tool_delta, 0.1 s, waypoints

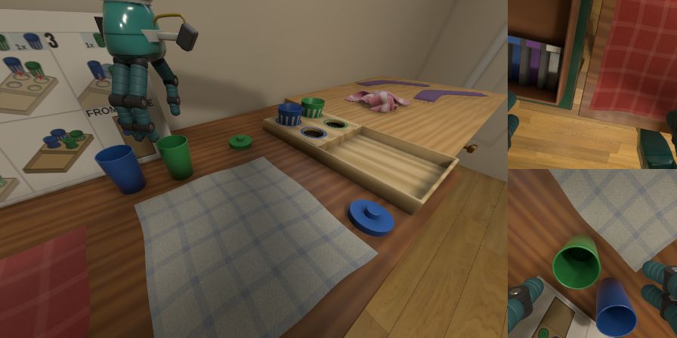R -161 118 294, -4 100 1, -8 0 -100, 87, tips 0 -52 146, 12 51 147, -12 51 147. L -418 43 -178, 0 100 0, 71 0 71, 126, tips 0 75 145, 12 -74 147, -12 -74 147. Base. Head -45 38. Camera 261, 0 62 79, 100 0 0

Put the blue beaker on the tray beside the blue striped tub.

R444547498500499500499t500500500i500500500 L500500500500500500500 B500500500 E502500
